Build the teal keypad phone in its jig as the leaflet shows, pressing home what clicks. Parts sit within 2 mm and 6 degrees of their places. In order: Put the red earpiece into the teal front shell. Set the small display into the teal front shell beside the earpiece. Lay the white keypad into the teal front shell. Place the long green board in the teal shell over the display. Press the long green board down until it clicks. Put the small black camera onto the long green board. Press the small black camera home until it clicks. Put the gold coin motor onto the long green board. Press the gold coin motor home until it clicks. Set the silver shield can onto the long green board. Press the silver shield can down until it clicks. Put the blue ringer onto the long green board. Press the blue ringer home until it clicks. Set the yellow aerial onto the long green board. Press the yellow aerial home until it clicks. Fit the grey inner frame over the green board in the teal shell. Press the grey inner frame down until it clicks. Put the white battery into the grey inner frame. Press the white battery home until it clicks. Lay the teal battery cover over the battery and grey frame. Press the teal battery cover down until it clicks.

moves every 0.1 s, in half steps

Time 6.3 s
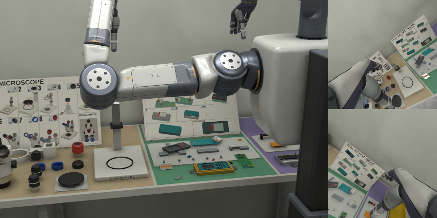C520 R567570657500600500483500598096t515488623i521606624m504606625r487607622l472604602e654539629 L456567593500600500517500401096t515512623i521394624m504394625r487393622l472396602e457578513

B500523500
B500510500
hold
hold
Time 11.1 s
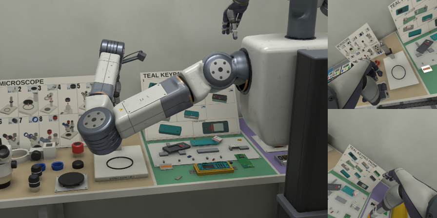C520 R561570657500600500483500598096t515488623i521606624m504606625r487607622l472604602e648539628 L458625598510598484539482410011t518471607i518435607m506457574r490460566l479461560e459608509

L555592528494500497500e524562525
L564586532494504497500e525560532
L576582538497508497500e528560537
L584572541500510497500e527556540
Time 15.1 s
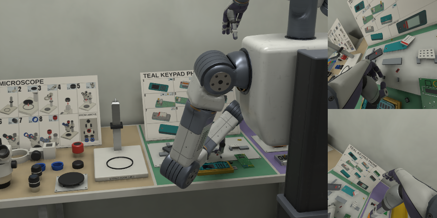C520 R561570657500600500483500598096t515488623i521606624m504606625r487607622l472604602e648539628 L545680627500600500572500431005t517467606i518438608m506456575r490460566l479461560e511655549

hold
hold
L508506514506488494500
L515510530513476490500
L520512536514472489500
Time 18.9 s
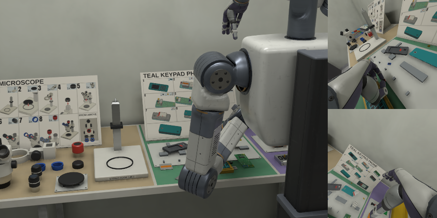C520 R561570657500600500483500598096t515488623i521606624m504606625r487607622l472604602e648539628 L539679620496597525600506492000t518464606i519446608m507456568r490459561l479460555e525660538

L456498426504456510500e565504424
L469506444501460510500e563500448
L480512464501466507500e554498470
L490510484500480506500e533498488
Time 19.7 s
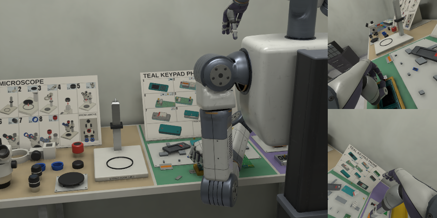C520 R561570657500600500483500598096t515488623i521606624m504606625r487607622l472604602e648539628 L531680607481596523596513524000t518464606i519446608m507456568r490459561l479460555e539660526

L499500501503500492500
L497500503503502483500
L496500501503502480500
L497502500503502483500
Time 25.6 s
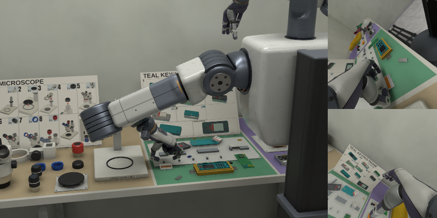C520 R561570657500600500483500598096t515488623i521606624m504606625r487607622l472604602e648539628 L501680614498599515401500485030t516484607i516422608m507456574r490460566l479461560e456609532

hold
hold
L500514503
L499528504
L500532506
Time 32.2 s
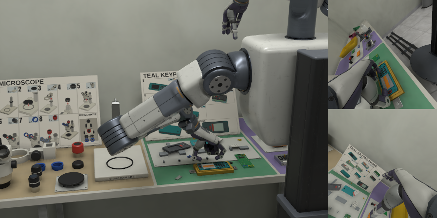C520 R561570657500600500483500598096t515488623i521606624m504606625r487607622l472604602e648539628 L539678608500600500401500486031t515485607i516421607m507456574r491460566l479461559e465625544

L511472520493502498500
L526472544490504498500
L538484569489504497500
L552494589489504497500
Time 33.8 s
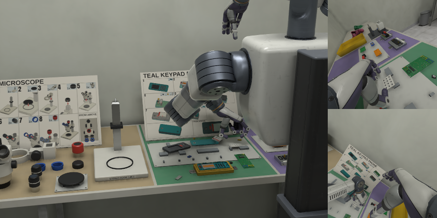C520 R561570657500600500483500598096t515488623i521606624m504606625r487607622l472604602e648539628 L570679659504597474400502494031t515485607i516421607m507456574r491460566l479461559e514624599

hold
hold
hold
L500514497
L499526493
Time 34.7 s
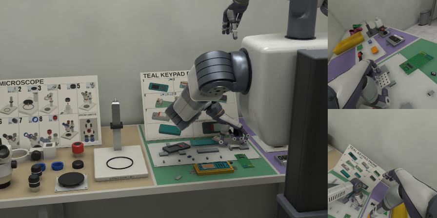C520 R561570657500600500483500598096t515488623i521606624m504606625r487607622l472604602e648539628 L570686657504596474400502494031t515485607i516421607m507456574r491460566l479461559e515627597

L500510497
hold
hold
hold
Lt501495499i501505500
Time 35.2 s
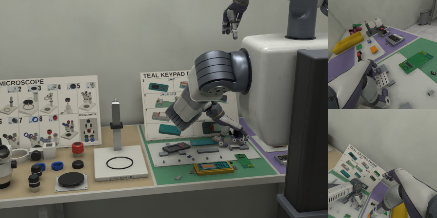C520 R561570657500600500483500598096t515488623i521606624m504606625r487607622l472604602e648539628 L570687657504596474400502494031t515485607i516421607m507456574r491460566l479461559e516627597

hold
Li501505500
Lt501496500i501505500
Li500505500
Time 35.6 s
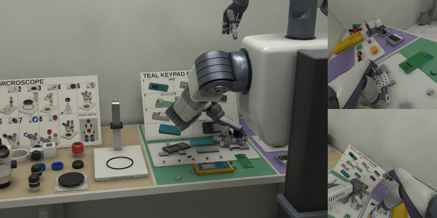C520 R561570657500600500483500598096t515488623i521606624m504606625r487607622l472604602e648539628 L570687657504596474400502494022t517479606i517428608m507456574r491460566l479461559e516627597

Li500505500
Lt500502500i499500500
Lt499500499i500502499m500500499r499500499l500500499
Lm500500497r500500497l500500497
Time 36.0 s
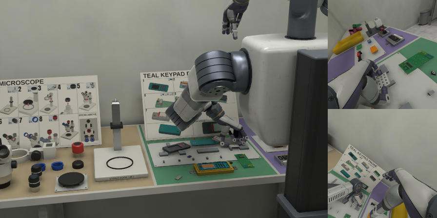C520 R561570657500600500483500598096t515488623i521606624m504606625r487607622l472604602e648539628 L570686657504597474400502494021t516479606i517430607m507456573r490460566l479461559e516627597

Lt500497499i501504499
Lm500500497r500500497
Lm500500497r500500497l500499498
Lm500500497l500499498
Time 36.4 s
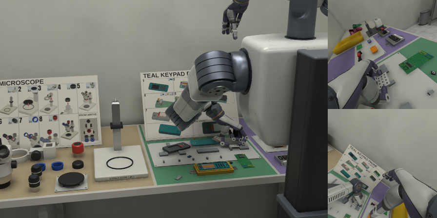C520 R561570657500600500483500598096t515488623i521606624m504606625r487607622l472604602e648539628 L570686657504597474400502494021t517478607i517430608m507456570r490460562l479461556e516627597

L500496500m500500497r500499498
L500488497r500499498l500499498
L495478489
L488472470504498501500
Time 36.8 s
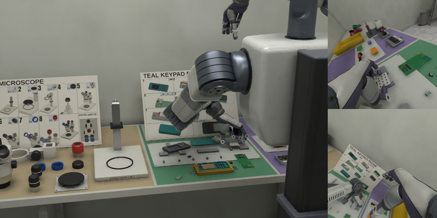C520 R562570657500600500483500598096t515488623i521606624m504606625r487607622l472604602e648539628 L570683655504597474400502494020t517478607i517430608m507456567r490459559l478459553e514627596

L476472446508494500500
L468478420510494499500
L459484406510494499500e404524415
L461488402510496499500e407514412
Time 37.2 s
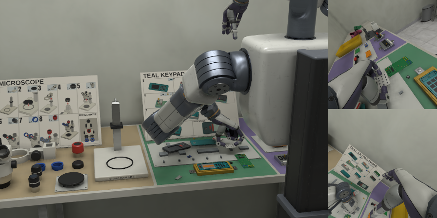C520 R561570657500600500483500598096t515488623i521606624m504606625r487607622l472604602e648539628 L563679639504598482401503489020t517478607i517430608m507456567r490459559l478459553e496633582

L461490402508496500500e416508409
L462494403508496500500
L462498406508494500500
L464502410508494500500
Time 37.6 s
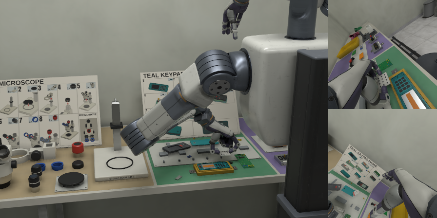C520 R561570657500600500483500598096t515488623i521606624m504606625r487607622l472604602e648539628 L556678622505599489401503486020t517478607i517430608m507456567r490459559l478459553e480634563

L470504426510496502500
L480508450510496502500
L488510470
L496508487503498500500
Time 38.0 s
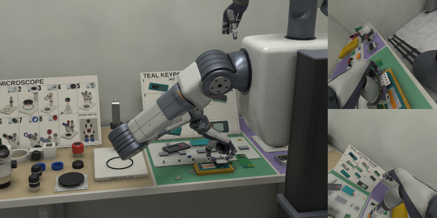C520 R561570657500600500483500598096t515488623i521606624m504606625r487607622l472604602e648539628 L551679610504600495401503484020t517478607i517430608m507456567r490459559l478459553e472631550

hold
hold
hold
hold
L500500500507500502500
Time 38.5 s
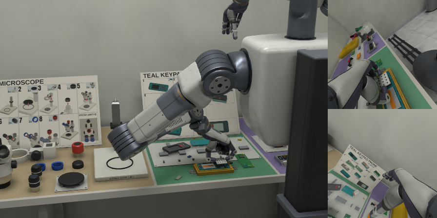C520 R561570657500600500483500598096t515488623i521606624m504606625r487607622l472604602e648539628 L551680610504600496401503483020t517478607i517430608m507456567r490459559l478459553e472631549

L500500500516500502500
L501500499520500503500
L501500499520500503500
L501508499
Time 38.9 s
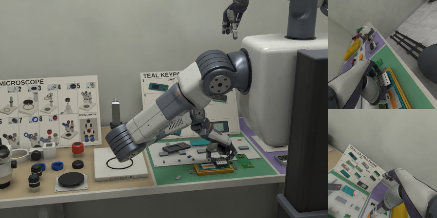C520 R561570657500600500483500598096t515488623i521606624m504606625r487607622l472604602e648539628 L551680610502600508401503484020t517478607i517430608m507456567r490459559l478459553e471631546

L500516500
L500518500
L500512500
L501506499
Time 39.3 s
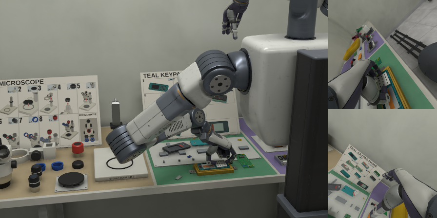C520 R561570657500600500483500598096t515488623i521606624m504606625r487607622l472604602e648539628 L551683610502600510401503484020t517478607i517430608m507456567r490459559l478459553e471632545

L500504497
hold
hold
hold
L500498500t500499499i500502499
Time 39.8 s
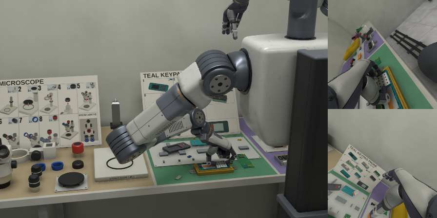C520 R561570657500600500483500598096t515488623i521606624m504606625r487607622l472604602e648539628 L551683610502600510401504484020t517478607i517430608m507456567r490459559l478459553e471632544

Lt500501500i500501500
L500496500t500502500i500498500
L500496500t498505500i500495500
L500492500t499503500m500500501r500500501l500500501
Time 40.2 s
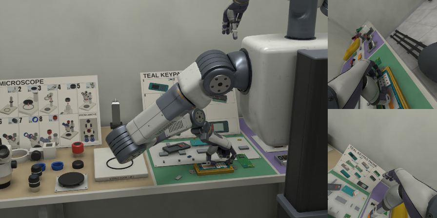C520 R561570657500600500483500598096t515488623i521606624m504606625r487607622l472604602e648539628 L551683610502600509401503484022t517479607i517429608m507456567r490459559l478459553e471631544

L500486500i499496500m500500504r500501503l501502503
L500478500i499499500m500500505r500502503
L500474500m500500505r500502503l500500502
L500482500r500500502l500500502
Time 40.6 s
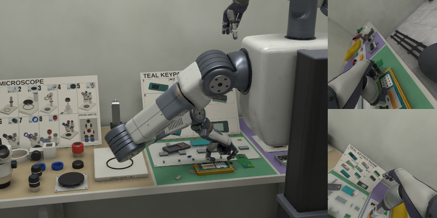C520 R561570657500600500483500598096t515488623i521606624m504606625r487607622l472604602e648539628 L551679610502600510401503484027t516482607i516425608m507456572r491461563l479461556e470630545

Lm499500502r500500502
Ll500501503
Lm500500501r500500502l500500502
hold
Lr499499501l500500501
hold
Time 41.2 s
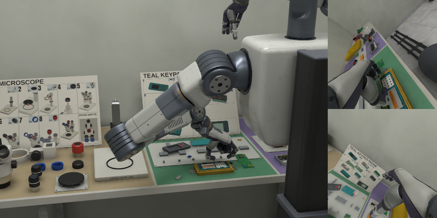C520 R561570657500600500483500598096t515488623i521606624m504606625r487607622l472604602e648539628 L551678610502600509401503484027t516482607i516425608m506456574r490460566l479461559e470630545

hold
L506482503t500503501i500497500
L514468509499500501500
L535472525
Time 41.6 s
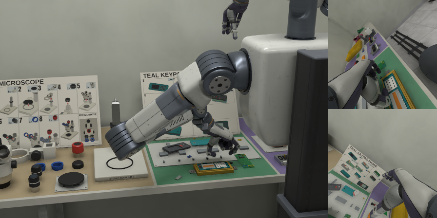C520 R561570657500600500483500598096t515488623i521606624m504606625r487607622l472604602e648539628 L553674611501600509401503483030t516485607i516422608m506456574r490460566l478461560e470630547

L554490536496498501500
L566506542
L566512542
L564518541499498501500
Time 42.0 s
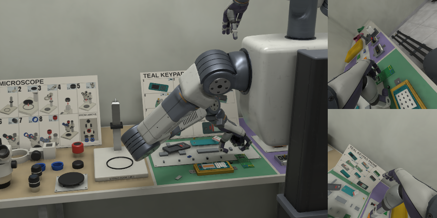C520 R561570657500600500483500598096t515488623i521606624m504606625r487607622l472604602e648539628 L566675620501600507402502483031t516485607i516422608m506456574r490460566l478461560e481636559

L560522539
L547524532499498501500
L531522520497500500500
L514514509
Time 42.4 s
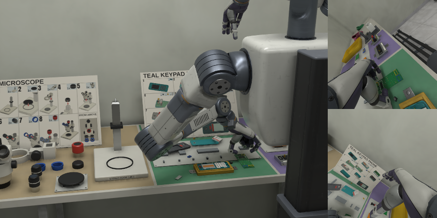C520 R561570657500600500483500598096t515488623i521606624m504606625r487607622l472604602e648539628 L575680625500600505402501482031t516485607i516422608m506456574r490460566l478461560e491640566

L503504503500500500500
hold
L500500500
hold
hold
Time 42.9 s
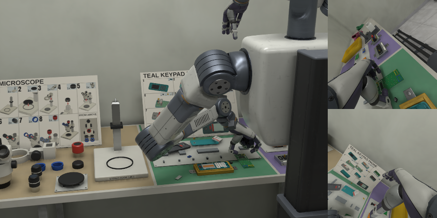C520 R561570657500600500483500598096t515488623i521606624m504606625r487607622l472604602e648539628 L575680626500600505402501482031t516485607i516422608m506456574r490460566l478461560e491640567

L500514500503498500500
L501526501
L501532501503498500500
L500528503
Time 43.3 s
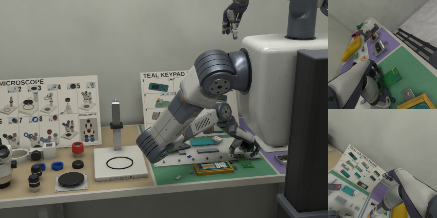C520 R561570657500600500483500598096t515488623i521606624m504606625r487607622l472604602e648539628 L575685626500600507402501480031t516485607i516422608m506456574r490460566l478461560e492642565

L500524500
L501516501
L500508500
L500504500
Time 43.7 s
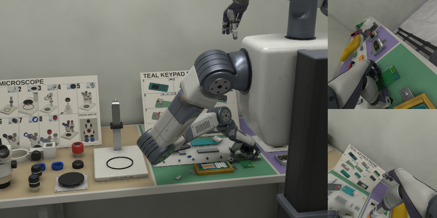C520 R561570657500600500483500598096t515488623i521606624m504606625r487607622l472604602e648539628 L575688626500600507402501480031t516485607i516422608m506456574r490460566l478461560e493642564

hold
hold
Lt500496499i500505500
hold
Lt500496499i500505500
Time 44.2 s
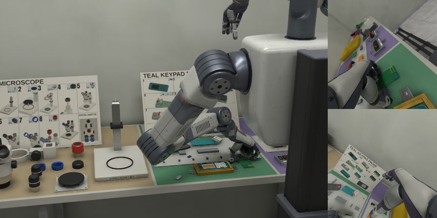C520 R561570657500600500483500598096t515488623i521606624m504606625r487607622l472604602e648539628 L575688626500600507402501480027t516482607i516425608m506456574r490460566l478461560e493642564

Lt501495500i501505500
Lt501496500i501505500
Lt500501500i500501500
Lt500499499i500503498m500500499r500500499l501500499
Lt500497499i501504498m500500497r500500497l501500497
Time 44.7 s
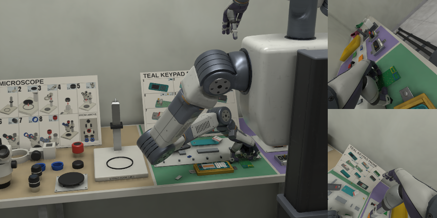C520 R561570657500600500483500598096t515488623i521606624m504606625r487607622l472604602e648539628 L575688626500600507402501480024t516481607i517428608m506456574r490460566l478461560e493642564

Lt500496499
Lt500496499i501505499m500500497r500500497
Lm500500497r500500497l501500498
Lm500500497l501500498
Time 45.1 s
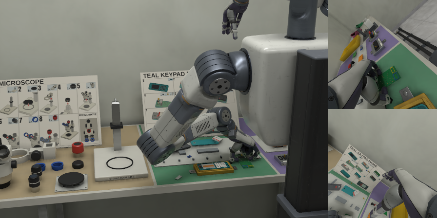C520 R561570657500600500483500598096t515488623i521606624m504606625r487607622l472604602e648539628 L575688626500600507402501480024t516481607i517428608m507456571r490460562l479461557e493642564

Lm500500497r500500497l500500498
L500498500m500500497l500500498
L500492500
L497482500500498500500m500500497r500499499l500499498
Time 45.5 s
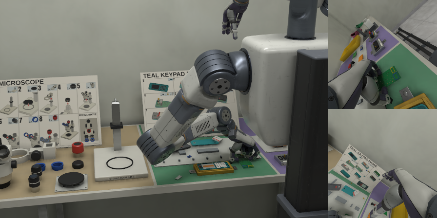C520 R561570657500600500483500598096t515488623i521606624m504606625r487607622l472604602e648539628 L575687626500600507402501480024t517480607i517428608m507456566r490461559l479461554e492642564

L489472494500488500500
L478470488499474499500
L468474481496458499500m500499500r500499499l500499499
L464482479496448499500
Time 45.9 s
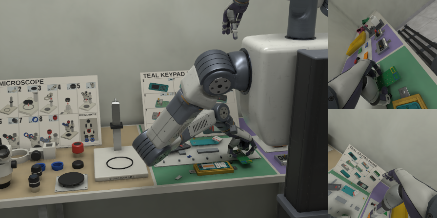C520 R561570657500600500483500598096t515488623i521606624m504606625r487607622l472604602e648539628 L571682624499600506407501464024t517480607i517428608m507456564r490459559l478459553e489642559

L461486479496442499500
L459488478496438499500r500498499
L459490478494438497500
L459492478496438496500
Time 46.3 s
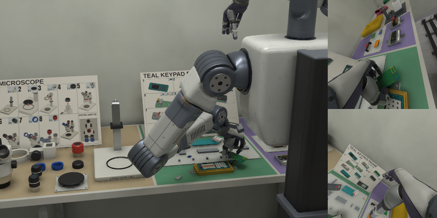C520 R561570657500600500483500598096t515488623i521606624m504606625r487607622l472604602e648539628 L564679620499600502427501432024t517480607i517428608m507455565r490458557l478459552e487645546

L459494478497440497500e517520431
L458494477497440497500
L459494475496438496500
L461496477497440494500
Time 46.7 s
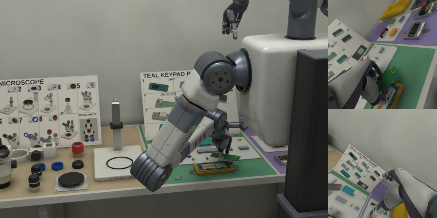C520 R561570657500600500483500598096t515488623i521606624m504606625r487607622l472604602e648539628 L555678615502600500462501407024t517480607i517428608m507455565r490457557l478459552e491649532

L461498477499440496500
L459500478499442496500
L462504478499450499500
L469510482499462499500
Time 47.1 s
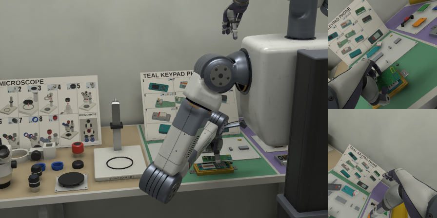C520 R561570657500600500483500598096t515488623i521606624m504606625r487607622l472604602e648539628 L546678610506600501507500400024t517480607i517428608m507455565r490457557l478459552e497651520

L483510488500480500500
hold
L500500500
hold
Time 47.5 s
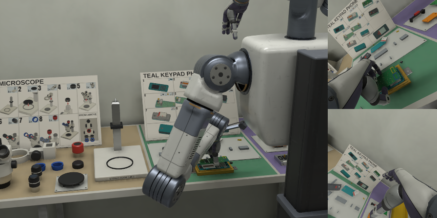C520 R561570657500600500483500598096t515488623i521606624m504606625r487607622l472604602e648539628 L543679608506600501516500401024t517480607i517428608m507455565r490457557l478459552e499651516

hold
L501512501496500507500
L500522503493498515500
L500522503494498514500
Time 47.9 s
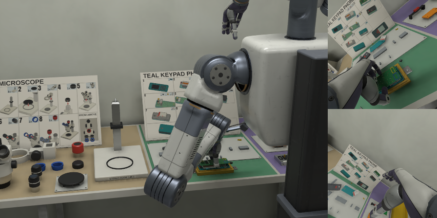C520 R561570657500600500483500598096t515488623i521606624m504606625r487607622l472604602e648539628 L544680608503600499516499401024t517480607i517428608m507455565r490457557l478459552e501652518

L501514501
L500508500
hold
hold
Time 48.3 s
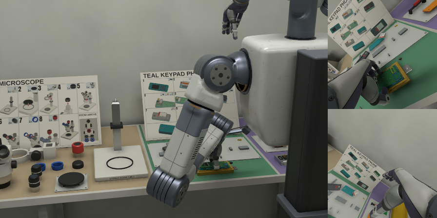C520 R561570657500600500483500598096t515488623i521606624m504606625r487607622l472604602e648539628 L543683609498600498517498402024t517480607i517428608m507455565r490457557l478459552e502653519

hold
Lt500497499i500504499
L500498500t500499500i500501500
L500496500t500501500i500499500
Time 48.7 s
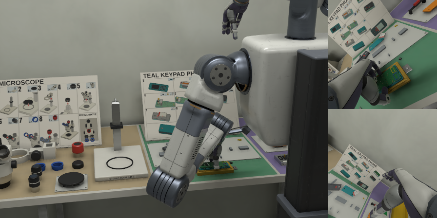C520 R561570657500600500483500598096t515488623i521606624m504606625r487607622l472604602e648539628 L543683609498600498517498402024t517480607i517428608m507455565r490457557l478459552e502653519

L500494500t499503500i500497500
L500492500t499505501i500495500
L500488500t499503500i499495499m500501504r500501502l500500502
L499488501503500497500m500501506r500503504l500500503
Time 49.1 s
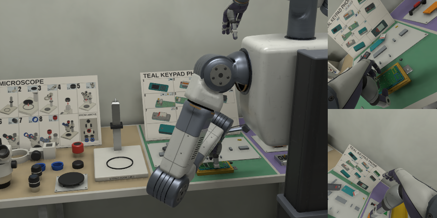C520 R561570657500600500483500598096t515488623i521606624m504606625r487607622l472604602e648539628 L543681609498600498517498402030t516485608i516423608m507456567r490458558l478459553e502653519

L499488501504500496500m500500506r500503504l500501504
L499494501m500500505r500503504l500500503
Lm500500504r500500502l501502504
Lr500500502
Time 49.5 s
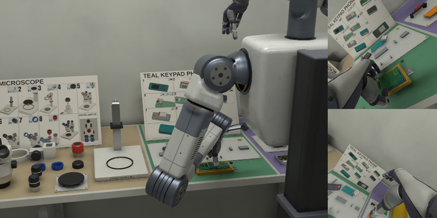C520 R561570657500600500483500598096t515488623i521606624m504606625r487607622l472604602e648539628 L543680609500600500517500401031t516484607i516422607m507456573r490461562l478460557e501653519

Lr500500502l500500502
Lr500500502l500500501
hold
Lr500499501
Lr500499501
Lt501496499i501505500
hold
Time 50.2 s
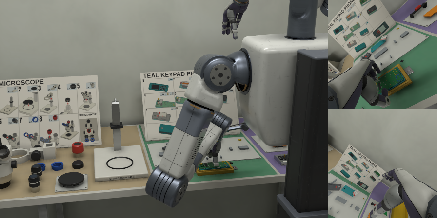C520 R561570657500600500483500598096t515488623i521606624m504606625r487607622l472604602e648539628 L543680609500600500517500401030t516484607i516423607m507456574r490460565l478461559e501653519

L500502500t501495499i501505500
Lt500496500i500505500
Li500505500
L500502500t500498500i500505500
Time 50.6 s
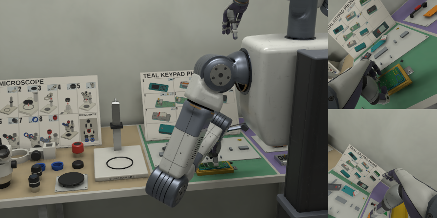C520 R561570657500600500483500598096t515488623i521606624m504606625r487607622l472604602e648539628 L543680609500600500517500401020t516478606i517430607m507456574r490460566l478461559e501653519

Lt501498500i501505500
L500504500t501497500i501505500
Lt501496500i501505500
L500504500t500496500i500505500
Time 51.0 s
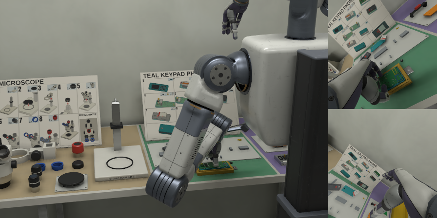C520 R561570657500600500483500598096t515488623i521606624m504606625r487607622l472604602e648539628 L543681609500600500517500401013t517475606i518436608m507456574r490460566l478461559e501653518

Lt500496500i500505500
L500504500t500497500i500505500
L500504500t500496500i500505500
L500504500t500496500i500505500
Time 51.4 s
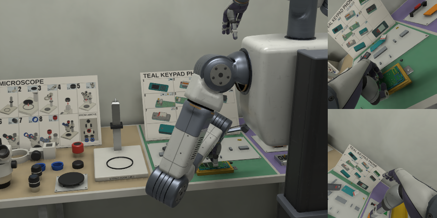C520 R561570657500600500483500598096t515488623i521606624m504606625r487607622l472604602e648539628 L543681609500600500517500401006t517470607i518442608m507456574r490460566l478461559e501653518

L500504500t500496500i500505500
L500504500t500496500i500505500
L500506500t501496500i501505500
L500512497500492500500t500496500
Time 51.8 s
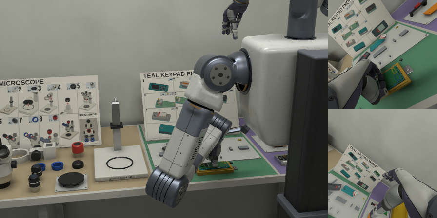C520 R561570657500600500483500598096t515488623i521606624m504606625r487607622l472604602e648539628 L543682609500600500518500402000t518465607i519448608m507456574r490460566l478461559e501653518

L500518497500484500500t500496500
L500522497501480499500t500496500
L500530494500480500500
L499536493499484501500t501496500
